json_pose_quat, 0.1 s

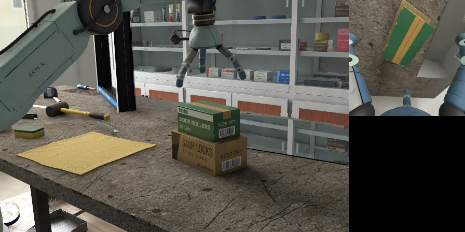R 652 -44 250, 10 -1 -100, 97 -22 10, 142, tips 0 -99 136, 85 49 136, -85 50 136. Camera -241 -723 414, 72 65 -23, 67 -75 -3
{"arm": {"position": [0.652, -0.044, 0.250], "rotation": [0.032, 0.780, 0.624, 0.036], "gripper": 0.142, "thumb": [0.000, -0.099, 0.136], "index": [0.085, 0.049, 0.136], "middle": [-0.085, 0.050, 0.136]}}

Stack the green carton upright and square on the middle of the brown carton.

{"arm": {"position": [0.627, -0.042, 0.267], "rotation": [0.031, 0.780, 0.624, 0.034], "index": [0.086, 0.050, 0.136], "middle": [-0.086, 0.050, 0.136]}}
